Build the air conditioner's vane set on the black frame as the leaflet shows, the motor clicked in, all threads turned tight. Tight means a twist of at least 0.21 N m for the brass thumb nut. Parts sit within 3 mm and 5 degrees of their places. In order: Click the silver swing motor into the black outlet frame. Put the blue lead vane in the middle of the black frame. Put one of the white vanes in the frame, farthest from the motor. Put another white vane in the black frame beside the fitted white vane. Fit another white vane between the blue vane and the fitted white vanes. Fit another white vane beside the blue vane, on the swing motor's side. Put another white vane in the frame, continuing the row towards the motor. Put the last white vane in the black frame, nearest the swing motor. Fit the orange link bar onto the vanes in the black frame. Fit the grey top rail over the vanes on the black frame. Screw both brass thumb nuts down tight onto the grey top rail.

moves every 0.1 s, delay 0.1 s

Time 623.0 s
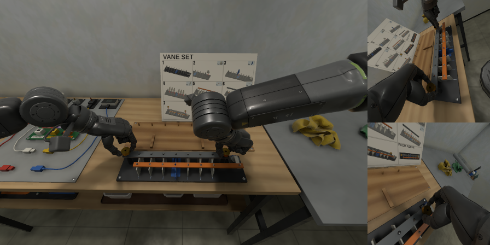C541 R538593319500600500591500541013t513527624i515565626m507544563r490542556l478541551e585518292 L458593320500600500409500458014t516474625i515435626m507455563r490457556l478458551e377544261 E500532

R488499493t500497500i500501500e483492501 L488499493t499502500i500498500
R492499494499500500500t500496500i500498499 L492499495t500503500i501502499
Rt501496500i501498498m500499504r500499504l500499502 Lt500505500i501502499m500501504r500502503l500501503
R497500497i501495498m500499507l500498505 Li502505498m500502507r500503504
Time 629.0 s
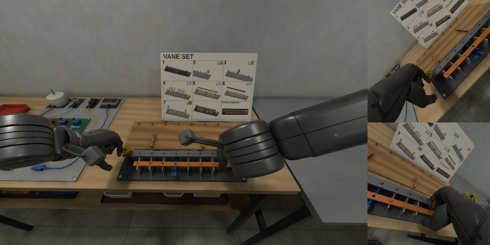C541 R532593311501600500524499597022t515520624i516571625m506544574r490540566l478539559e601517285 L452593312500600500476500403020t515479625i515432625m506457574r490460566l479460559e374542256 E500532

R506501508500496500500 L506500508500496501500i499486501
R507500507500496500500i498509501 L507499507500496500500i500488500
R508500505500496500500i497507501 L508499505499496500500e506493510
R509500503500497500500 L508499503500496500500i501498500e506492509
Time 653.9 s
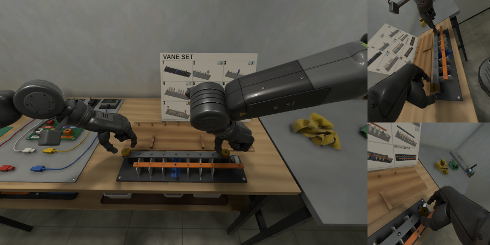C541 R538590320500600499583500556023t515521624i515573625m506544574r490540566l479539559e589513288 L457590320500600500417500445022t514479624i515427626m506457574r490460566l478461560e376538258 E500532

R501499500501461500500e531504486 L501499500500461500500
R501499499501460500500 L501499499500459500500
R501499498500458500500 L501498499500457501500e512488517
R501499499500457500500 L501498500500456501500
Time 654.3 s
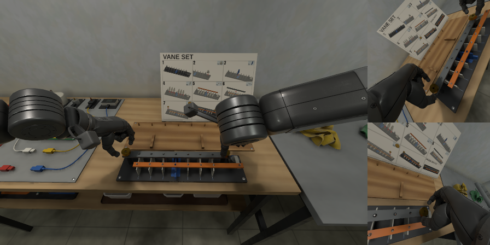C541 R537590320501600500537500593023t515521624i515573625m506544574r490540566l479539559e604516281 L457590320500600500462500408022t514479624i515427626m506457574r490460566l478461560e379533261 E500532

R502499500500460500500e538517478 L501499500500459500500
R501499499500468501500 L501499500501467500500
R500499499500477501500 L501498500501476500500
R500499499500485500500 L500499499500485500500
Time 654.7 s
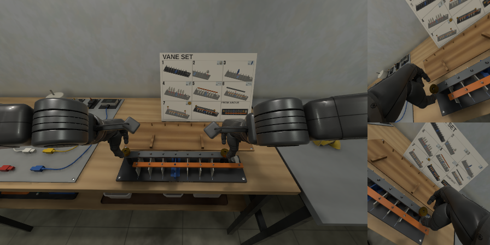C541 R537590320500600500488500599023t515521624i515573625m506544574r490540566l479539559e614521274 L457590320500600501511500401022t514479624i515427626m506457574r490460566l478461560e385528269 E500532

L499499499499493500500
R500499499500499500500
L500499499
hold
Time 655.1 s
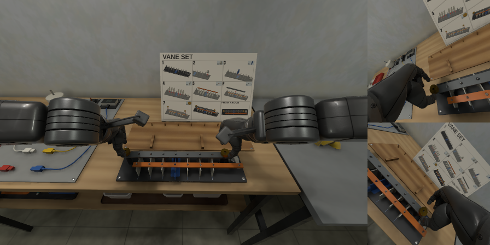C541 R537589320500600500475500597023t515521624i515573625m506544574r490540566l479539559e618523272 L457590320500600500525500403022t514479624i515427626m506457574r490460566l478461560e389527272 E500532

hold
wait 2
R500504499 L500504499
R500508498t500503500i500497500 L500509499t501498500i500504500
R500509498t500505500i500495500 L501510499t501495500i500506500e504501504
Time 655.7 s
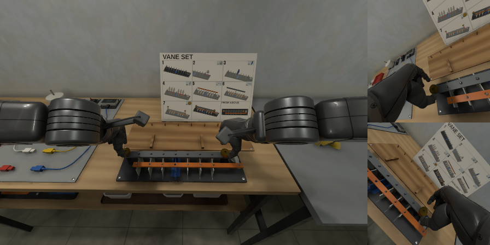C541 R537590320500600500475500597023t515521624i515573625m506544574r490540566l479539559e618524273 L457590321500600500525500403022t514479624i515427626m506457574r490460566l478461560e389527272 E500532

R500507499t500505500i500495500 L501507499i500506500
R500505499t500505500i500495500 L500503498t500496500i500506500
Rt500504500i500495500 L500501498t500497500i500506500
Rt500504500i500495500 L500500499t500497500i500506500
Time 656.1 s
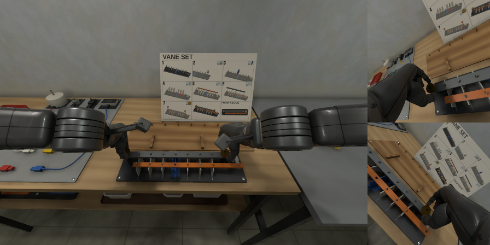C541 R537594319500600500475500597014t515526624i515567626m506544574r490540566l479539559e617526274 L457594320500600500525500403014t515475624i515433626m506457574r490460566l478461560e389528273 E500532

Rt500501500i500498500 L500500499500500501500t500501500i500503499
Rt501515496i502484495m500500498r500501499l500500499 Lt501485496i503516494m500500499r500500499l501500499
Rt503530488i505470487m500500497r500500497l501500498 Lt503470489i506530487m500500497r500500497l501500497
R500499499500501500500t505540480i508461479l501500497 L500499499500502500500t505460481i508539479
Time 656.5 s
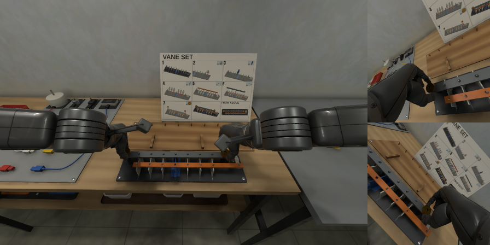C541 R537594319500600500475500597012t515528624i515565625m506544573r490540565l479539559e617525274 L457594320499600500525500403012t515473624i516436625m506457574r490460565l479461559e389528273 E500532

R500499499500510500500i507463480m500500497r500500497 L500499499500510500500t505461482i508537480m500500497r500500497
R499498499500519500500t505540481i507462480m500500497r500500497l501500497 L500499499500519500500i508538480m500500497r500500497l500500498
R499498499500524500500t505539481m500500497r500500497e480486513 L499498499500524499500t504462482m500500497l500500498
R500499499500523500500m500500497r500500497l500501498 L500498499501523499500m500500497r500500497l500500498
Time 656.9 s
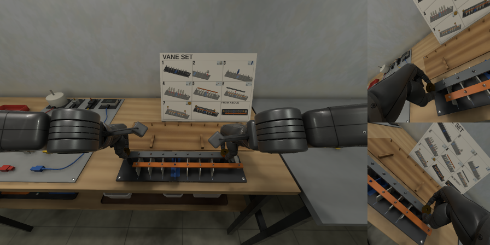C541 R537594319500600500489500599010t515529624i516564625m506544570r490540562l479539556e614524276 L457594320499600500510500401010t516472624i515437625m506457570r490460562l479461556e386530270 E500532

R500498499501514500500m500500497r500500497l500500498 L500499500501514500500m500500497r500499497l501499498
R500498499500505500500
R501499499500501500500m500500497r500501497l500501498 Lm500500497r500499497l500499498
hold
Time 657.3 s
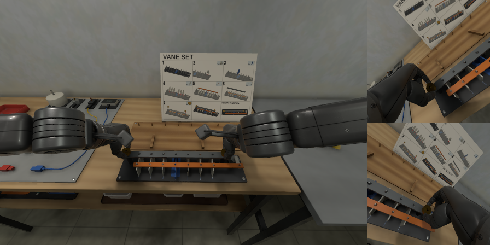C541 R537594319500600500512500599010t514529624i515564625m507544566r491540559l479539553e609521280 L457594320499600501488500401010t517472624i515437625m507456567r490459559l479460553e382533266 E500532

Lt502462482i508538479m500500497r500499498l500500498
Rt507539481m500501498r499501499l500501499
Lt501462482m500499498r499499499l500499499
hold
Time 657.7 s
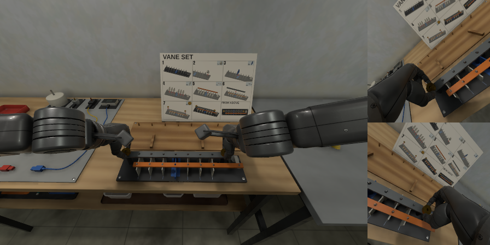C541 R537594319500600500511500599010t514529624i515564625m507545564r490541557l479541551e609521280 L457594320500600501488501401010t517472624i515437625m507456564r490458556l479459551e382533266 E500532

R501498499r500502499l500501500
hold
hold
R501499499500507500500 L500498500500507500500
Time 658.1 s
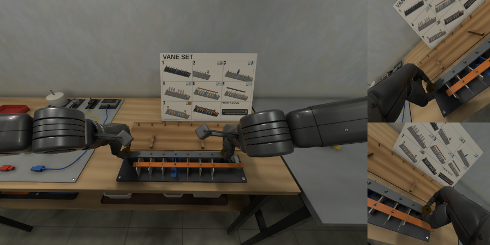C541 R537594319500600500511500599011t515529624i515564625m507545563r490543556l478542551e609521280 L457594320500600500488500401011t517472624i515437625m507455563r490458556l478458551e382533266 E500532

R501499499500514500500 L500499500500514500500
R501498499500517500500 L500499500500516500500e493503490
R501498499500518500500 L500498500500516500500
R501499499500517500500 L500499500500516500500
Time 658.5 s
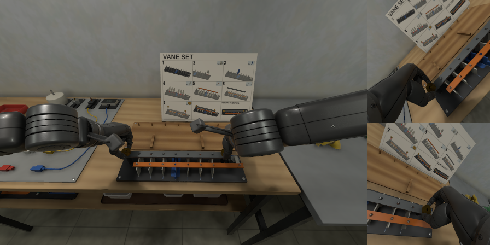C541 R538594319500600500531500595011t515529624i515564625m507545563r490543556l478542551e605519282 L457594320500600500470500405011t517472624i515437625m507455563r490458556l478458551e380534263 E500532

R501499499500516500500 L500499500500515499500
R501498499500510500500 L500498500500509500500
hold
L501498500500501500500
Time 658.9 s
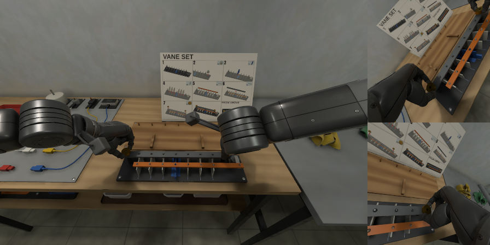C541 R538594319500600500548500588011t516529624i515564625m507545563r490543556l478542551e599518286 L457594320500600500454500411011t517472624i515437625m507455563r490458556l478458551e378536260 E500532

hold
hold
R501499499500508500500 L501499500500505500500
R501499499500515500500e485495506 L501499500500511500500t500462482m500499500r500499500
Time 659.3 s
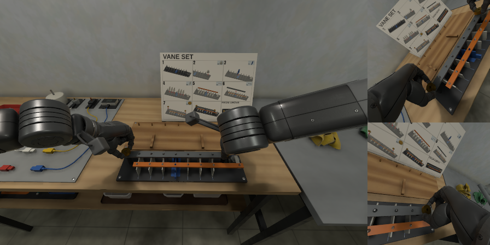C541 R538594319500600500552500586011t516529624i515564625m507545563r490543556l478542551e598518286 L457594320500600500451500413011t517472624i515437625m507456563r490458556l478458551e377537260 E500532

R501498499500518500500 L501499499500513500500
R501498499500518500500 L501499499500513500500
R501499499500518500500 L501499500500514500500
R501499499500517500500 L501498500500513500500
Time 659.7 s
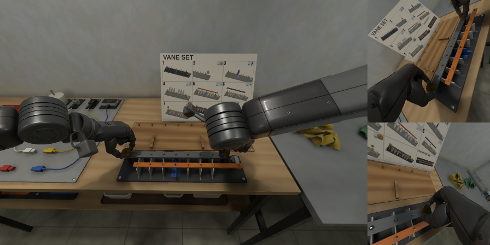C541 R538594319500600500573500569011t516529624i515564625m507545563r490543556l478542551e591517289 L458595321500600500435500424011t518472624i515437625m507455563r490457556l478458551e376539259 E500532

R501498499500511500500 L501498499500508500500
Lt498462482i508539479
hold
hold
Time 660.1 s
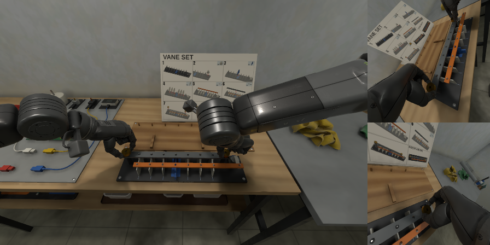C541 R538594319500600500579500561011t516529624i515564625m507545563r490543556l478542551e589517290 L458594320500600500430500429011t518472624i515437625m507455563r490457556l478458551e376539259 E500532

hold
hold
R502498499 L502498499
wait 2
R502498499500509500500 L502498499500505500500
R502498499500519500500 L502498499500509500500
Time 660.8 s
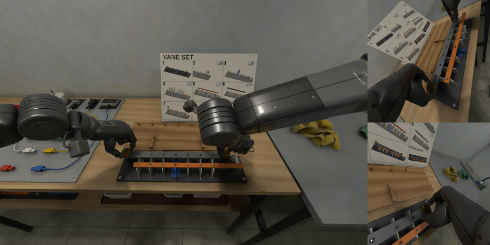C541 R538594319500600500582500558011t516529624i515564625m507545563r490543556l478542551e589517291 L458594320500600500428500430011t517472624i515437625m507455563r490457556l478458551e376539259 E500532

R501498499500523500500e484498505 L502498500500511500500
R502498499500521500500t504539481 L502498499501510500500
R502498499500513500500 L502498499501507500500
R502498499500505500500
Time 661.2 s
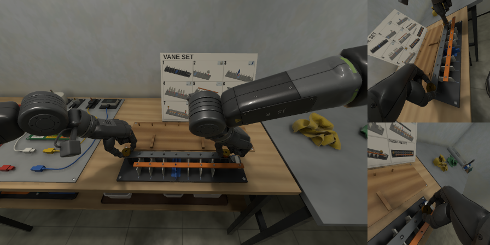C541 R538594319500600500594500533011t515529624i515564625m507545563r490543556l478542551e584517292 L458594320501600501420501440011t517472624i515437625m507455563r490457556l478458551e377540259 E500532

Lt497462482
hold
R502498499500501500500
R502498499500508500500 L502498500500503500500
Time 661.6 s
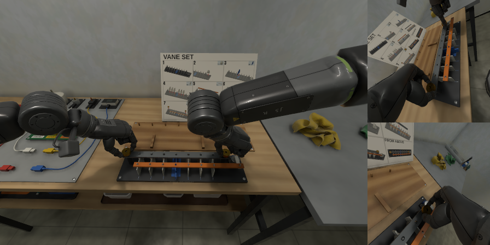C541 R538594319500600500595500532011t515529624i515564625m507545563r490543556l478542551e584517292 L458594320500600501420501440011t517472624i515437625m507455563r490457556l478458551e377540259 E500532

R502498498500516500500 L502498500500505500500
R502498498500520500500e487494500 L502498499500506500500e501498503
R502498498500520500500e486490498 L502498499500506500500
R502498498500513500500 L502498499500504500500
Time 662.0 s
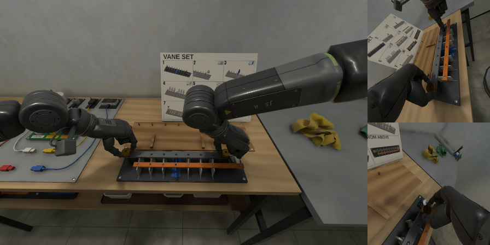C541 R538594319500600500600500506011t515529624i515564625m507545563r490543556l478542551e579515292 L458594320501600500416501446011t517472624i515437625m507455563r490457556l478458551e377540259 E500532

hold
hold
R502498498500507500500 L502498499500503500500
R502498498500515500500 L502498500500505500500
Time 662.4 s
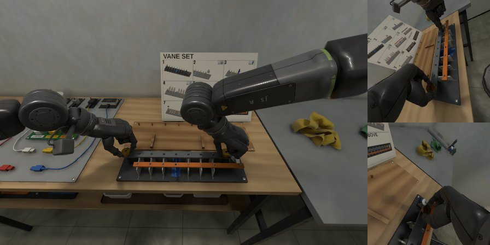C541 R538594319500600500600500497011t515529624i515564625m507545563r490543556l478542551e578515293 L458594320501600500414501448011t517472624i515437625m507455563r490457556l478458551e377540259 E500532

R502498498500518500500 L502498500500505500500
R502498498500518500500 L502498499500504500500
R502498498499518500500 L502498499501504500500t496462482
R502498498499517500500 L502498499501505500500
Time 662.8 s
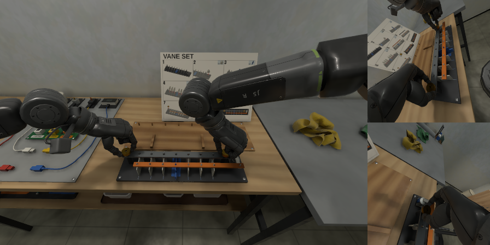C541 R538594319500600500597500474011t515529624i515564625m507545563r490543556l478542551e577516294 L458594320501600500412501452011t517472624i515437625m507455563r490457556l478458551e377540260 E500532

R502498498500511500500
hold
hold
R502498498500507500500e498499500 L502498500500493500500
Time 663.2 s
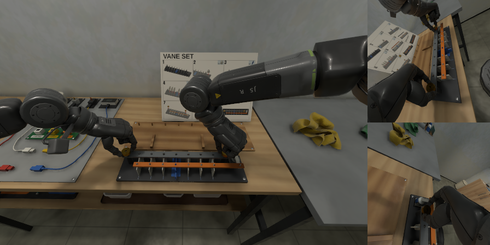C541 R538594319500600500592500462011t515529624i515564625m507545563r490543556l478542551e577517294 L458594320501600501411501455011t517472624i515437625m507455563r490457556l478458551e377541260 E500532

R502498498500514500500 L502498499500485500500t497471489i506531486
R502498498500517501500 L502498499500483500500t498489497i502511497
R502498498500517501500 L502498500500485500500t502500500i500499500
R502498498499518500500 L501498500500490501500t502501500i500498500
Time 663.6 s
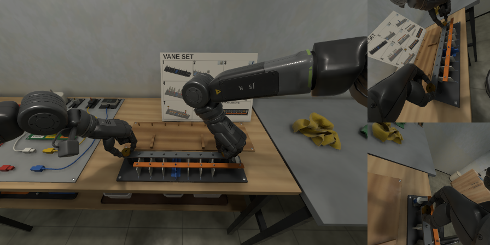C541 R538594319500600500581500442011t514529624i515564625m507545563r490543556l478542551e577518295 L458594320501600500423501436013t515474624i515437625m507455563r490457556l478458551e377539259 E500532

R501498497499517500500 L501499499500495501500t502500500i499497500
R501498497500510500500 L501499498500498500500t502500499i500497500
Lt501504499i500494500m500501502r500501501l500501501
Lt500503500m500501505r500501504l500500503
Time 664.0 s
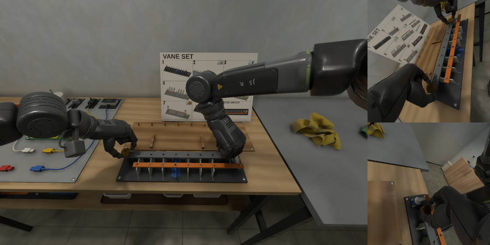C541 R538594319500600500571500430011t513529624i515564625m507545563r490543556l478542551e577519295 L458594320500600500426501433017t516476624i515433625m507455563r490457556l478458551e376539258 E500532

Lm500500506l500501504
L501499499t499500500m500500506r500501507l501503504
Lt499499500m499500506l501502504
R502498497500506500500 Lr500501505l501501504
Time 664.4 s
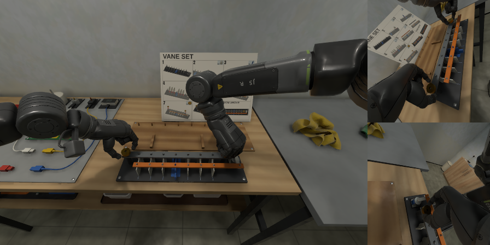C541 R538594319500600500571500430011t513529624i515564625m507545563r490543556l478542551e577519295 L458594320500600500426501433021t516479624i515429625m507456570r490459563l478461556e376539258 E500532

R501498497500516500500 Lr500500502
R501498497499523501500e503501500 Lm500500502r500500502
R501498498499525501500 Ll500500501
R501498498500519500500
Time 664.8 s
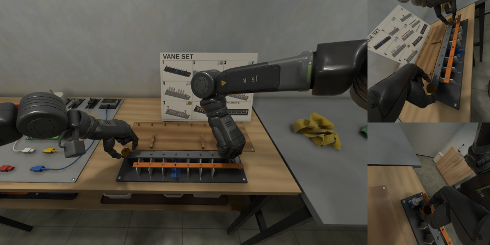C541 R538594319500600500548500412011t512529624i515563625m507545563r490543556l478542551e579520295 L458594320500600500426501433021t516478624i515428625m506456573r490459566l479461559e376539258 E500532

R501498497500509500500t509540481 Lm500500501
hold
hold
R500498497500508501500
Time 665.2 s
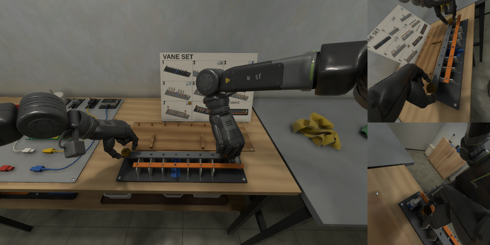C541 R538594319501600500541500409011t512528624i515563625m507545563r490543556l478542551e579520295 L458594320500600500426501433021t516478624i515428625m506456574r490459566l478461559e376539258 E500532

R500498498500515501500
R501498498500517500500
R501498498500517500500
R500498498500518501500
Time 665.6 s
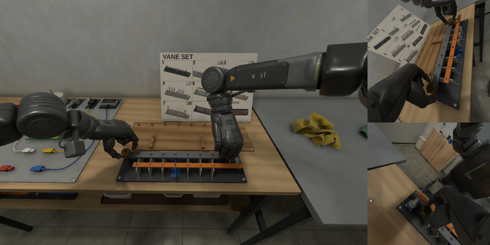C541 R538594319501600500519500402011t511528624i516563625m507545563r490543556l478542551e582521294 L458594320500600500426501433021t516478624i515428625m506456574r490459566l478461559e376539258 E500532

R500498498500517501500t511540481i507464481
R500498498500511501500
Rt513540481
R500497498500501500500
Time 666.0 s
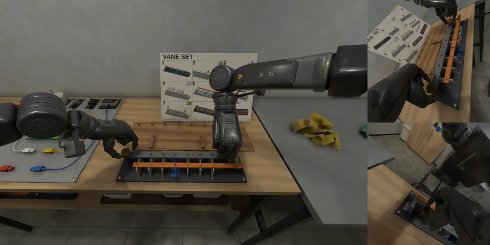C541 R538594319500600500503500400010t510529624i516563625m507545563r490543556l478542551e585521294 L458594320500600500426501433021t516478624i515428625m506456574r490459566l478461559e376539258 E500532

hold
R500498498500499500500t514540480
R500498497500492501500
R500498498500486501500t511532487i504471487
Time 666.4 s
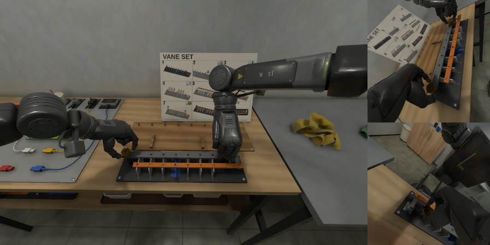C541 R538594319500600500508500400011t512528624i516563625m507545563r490543556l478542551e584521294 L458594320500600500426501433021t516478624i515428625m506456574r490459566l478461560e376539258 E500532

R500498498500483500500t503512497i501490497
R501498498500484500500t497500500i500501500e491497501
R501498498500489500500t497499500i500501500
R501498498500495500500t497499499i500502500
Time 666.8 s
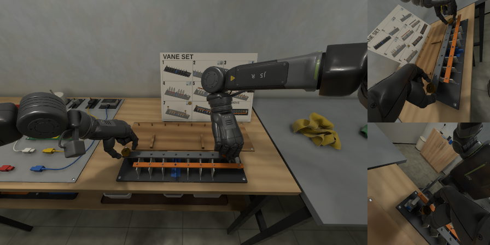C541 R538594318500600499529499404015t513525625i516565625m507545563r490543556l478542551e581520295 L458594320500600500426501433021t516478624i515428625m506456574r490459566l478461560e376539258 E500532

Rt498499499i500502500
Rt499495499i500505500m500499502r500499501l500499501
Rt501496500i499505500m500499505r500499502l500500503
Rt503497500m500498507r500498506l501498505
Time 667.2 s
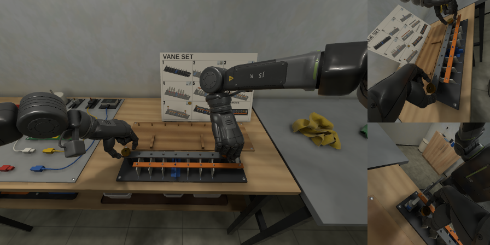C541 R538594318500600499530499405020t511521624i516569625m507544565r490542557l478541552e581520295 L458594320500600500426501433021t516478624i515428625m506456574r490459566l478461560e376539259 E500532

Rt503500501m500499507r500499504l500499503
Rt503501500m500500506r500497504l501498505
R501500499r500498503
Rt501501500r500499503l501499503
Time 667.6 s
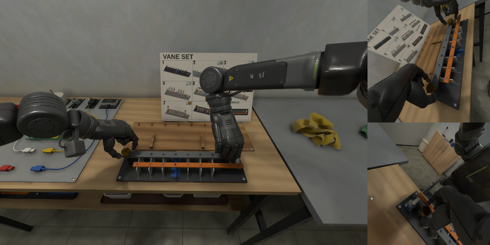C541 R538594318500600499530499405021t515521624i515571625m507543573r490539562l478539558e581520295 L458594320500600500426501433021t516478624i515428625m506456574r490459566l478461560e376539259 E500532

Rm500500501r500500502l500500502
Rr500500502
Rr500500502
Rr500501501
R501495500501499500500t500499500i499502500r500501501
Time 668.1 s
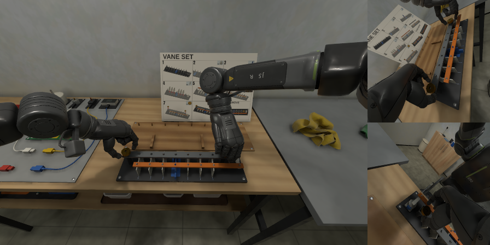C541 R538594318500600499530499405020t515522624i515571625m507543574r490539565l478539560e581520295 L458594320500600500426501433021t516478624i515428625m506456574r490459566l478461560e376539259 E500532

R501487500501497500500
R501486499500488500500
R500492499500474500500
R500497499500463500500
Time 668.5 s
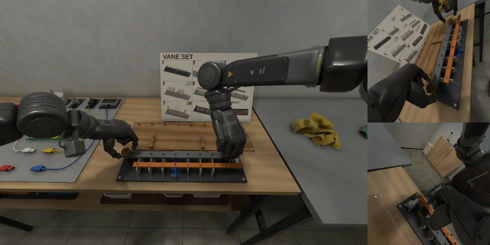C541 R538590319500600500548500412022t515521624i515573625m507543574r490540566l478539560e579518295 L458594320500600500426501433021t516478624i515428625m506456574r490459566l478461560e376539259 E500532

R501498499500458500500e491494499
R501499499500456500500
R501499499500455500500
R501499499500455500500e503493495
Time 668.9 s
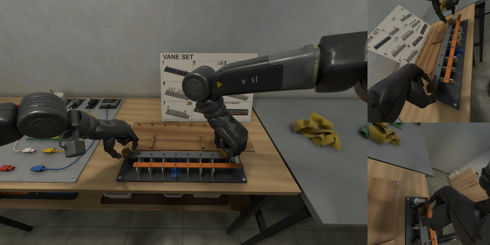C541 R538590319500600500592500460022t515521624i515573625m507543574r490540566l478539560e577516294 L458594320500600500426501433021t516478624i515428625m506456574r490459566l478461560e376539259 E500532

R501499499500456500500
R501499499500456500500e511492492
R501499500500456500500
R501498500501455500500
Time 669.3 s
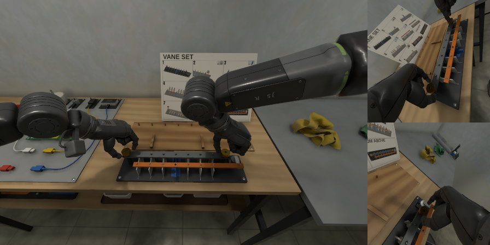C541 R538590319500600499598500518022t515521624i515573625m507543574r490540566l478539560e580514291 L458594320500600500426501433021t516478624i515428625m506456574r490459566l478461560e376539259 E500532

R502499499501456500500
R502499499500458500500e529499486
R501499499500461500500 Le500496499
R501499499500469500500
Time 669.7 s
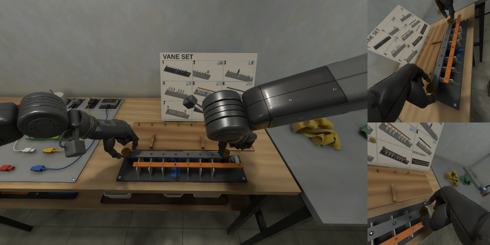C541 R538590319500600500568500574022t515521624i515573625m507543574r490540566l478539560e591513286 L458594320500600500426501433021t516478624i515428625m506456574r490459566l478461560e376539259 E500532

R501499499500478500500
R501499499500487500500
R500499499500494500500
hold
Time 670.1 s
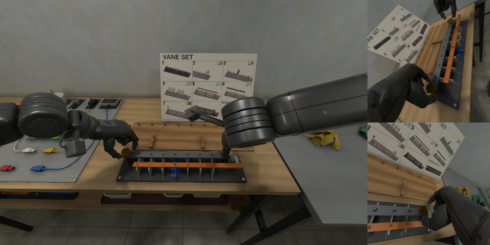C541 R538590319500600500543500590022t515521624i515573625m507543574r490540566l478539560e600515283 L458594320500600500426500433021t516478624i515428625m506456574r490459566l478461560e376538259 E500532

hold
hold
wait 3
R501503500
R501508500501500501500t500503500i500497500
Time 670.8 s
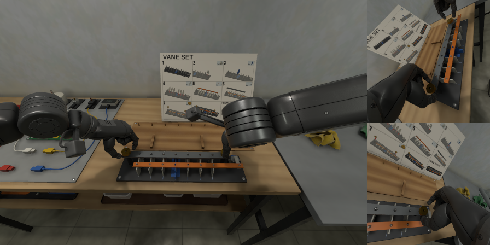C541 R538590319500600500543500590022t515521624i515573625m507543574r490540566l478539560e600515283 L458594320500600500426501433021t516478624i515428625m506456574r490459566l478461560e376538259 E500532

R501509500t500505500i500495500
R501508499i500495500
R501504499t500504500i500494500
R501502499t500499500i500495500
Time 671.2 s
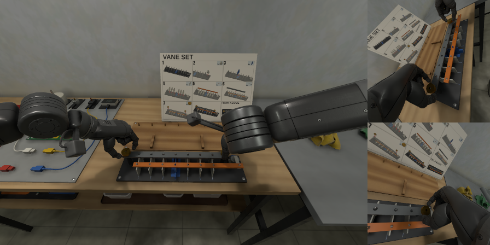C541 R538594319500600500543500590016t515525624i515568625m507543574r490540566l478539560e600517284 L458594320500600500426501433021t516478624i515428625m506456574r490459566l478461560e376538259 E500532

Ri500494500
Rt501500500i500499500
Rt501515497i502486496m500500499r500500499l501500499
Rt502525493i504477491m500500497r500500497l501500497
Rt502520494i503481493
